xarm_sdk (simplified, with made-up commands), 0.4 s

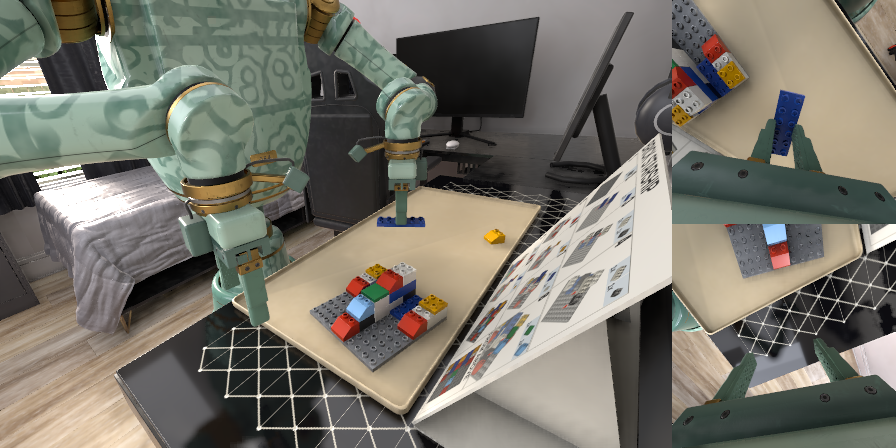R 401 -199 136, -1 0 -100, 99 -10 -1, 80. L 362 168 106, -1 1 -100, -61 79 2, 24. Base. Camera 730 -321 372, -69 59 -42, 67 74 -7
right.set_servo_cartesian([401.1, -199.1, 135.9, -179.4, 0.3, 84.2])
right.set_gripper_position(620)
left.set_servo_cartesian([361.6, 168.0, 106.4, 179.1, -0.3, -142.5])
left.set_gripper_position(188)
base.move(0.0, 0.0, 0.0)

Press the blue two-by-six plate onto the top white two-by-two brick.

right.set_servo_cartesian([401.0, -199.2, 135.9, -179.4, 0.2, 84.2])
left.set_servo_cartesian([422.6, 90.4, 107.3, 179.6, -0.4, -172.9])
left.set_gripper_position(10)
